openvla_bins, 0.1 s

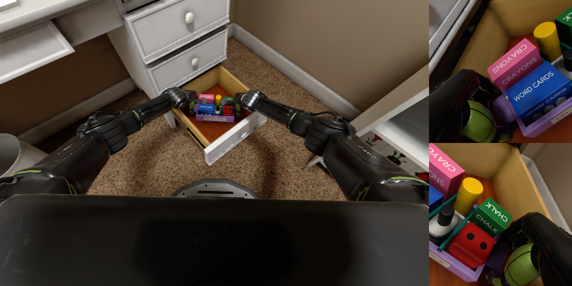R 113 -166 865, -4 43 90, -4 -90 43, 29, tips 15 16 124, 15 75 125, 6 45 63, -10 43 56, -22 42 51. L -103 -177 869, 5 43 90, -16 90 -42, 28, tips 15 -19 124, 15 -78 125, 6 -45 62, -10 -43 56, -22 -42 51. Base. Head 1 65. Camera 956, 0 -43 -91

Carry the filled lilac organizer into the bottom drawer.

128 129 130 128 128 128 35 128 128 128 128 128 128 128 128 128 128 128 128 128 128 128 128 129 131 128 128 128 33 128 128 128 128 128 128 128 128 128 128 128 128 128 128 128 128 128 128 128 128
